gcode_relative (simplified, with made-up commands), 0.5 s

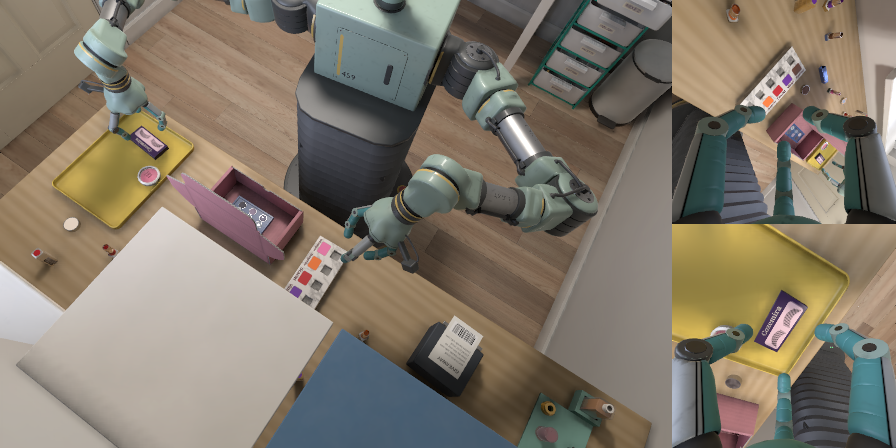R 380 -488 88, 0 0 -100, -97 25 0, 79, tips 0 -48 147, 41 23 146, -41 24 147. L 511 141 232, 34 -36 -87, 87 -22 43, 50, tips 0 33 147, 28 -17 147, -28 -16 147. Base. Camera 807 165 1035, -37 -9 -92, -40 91 7

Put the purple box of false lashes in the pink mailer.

T1 G91 G1 X0.2 Y0.2 Z-54.3 A0.0 B0.0 C0.0 S80.0
T2 G91 G1 X0.0 Y0.0 Z0.0 A0.0 B0.0 C0.0 S49.4
